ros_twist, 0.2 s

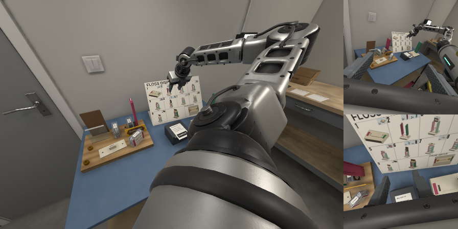R 307 -637 289, 40 -35 -85, -65 -76 1, 48. L 375 247 496, 7 -98 -16, -99 -8 7, 110. Base. Head -66 37. Camera 76 -79 558, 33 -73 -60, -91 -41 0

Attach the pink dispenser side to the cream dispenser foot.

right_twist: {linear: {x: 0.190, y: 0.113, z: -0.021}, angular: {x: 0.00, y: 0.00, z: 0.00}}
right_gripper: {position: 0.048}
left_twist: {linear: {x: 0.000, y: 0.000, z: 0.000}, angular: {x: 0.00, y: 0.00, z: 0.00}}
left_gripper: {position: 0.110}
cmd_vel: {linear: {x: 0.000, y: 0.000}, angular: {z: 0.00}}
head: {pan: 0.00, tilt: 0.00}
